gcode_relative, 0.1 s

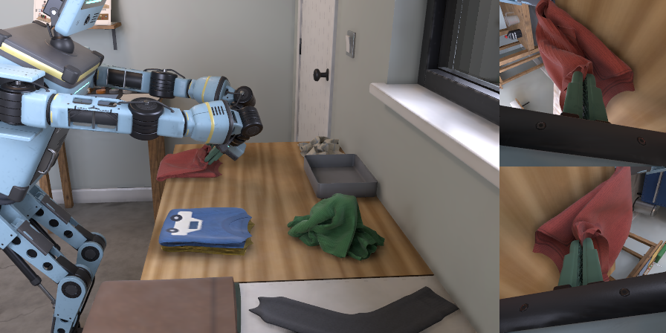R 570 -66 58, -60 37 -70, -76 -1 65, 3. L 568 59 65, -61 -38 -70, 76 -1 -65, 3. Base. Camera 621 -1550 602, 5 93 -36, 100 -5 0

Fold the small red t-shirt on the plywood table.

T1 G91 G1 X1.1 Y-1.0 Z-0.1 A0.0 B0.0 C0.0 S18.1
T2 G91 G1 X1.1 Y0.8 Z-0.3 A0.0 B0.0 C0.0 S18.2
